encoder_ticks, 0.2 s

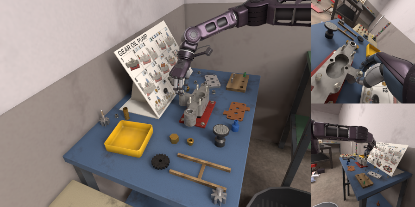R joints 90 23 -103 66 125 -51 -49, 577 -11 92, -3 2 -100, 21 98 1, 22, tips 13 23 104, 20 58 105, 6 58 105, -8 35 53, -18 34 47. Torso joints 681. Base. Camera 357 645 518, 38 -73 -57, -91 -40 -10
3066,2315,874,2797,3469,1473,1489,22,13,23,104,20,58,105,6,58,105,-8,35,53,-18,34,47,681,0,0,2048

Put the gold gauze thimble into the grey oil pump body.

3067,2315,873,2799,3469,1474,1491,20,13,23,104,20,57,105,6,56,105,-8,34,54,-18,34,47,681,0,0,2048
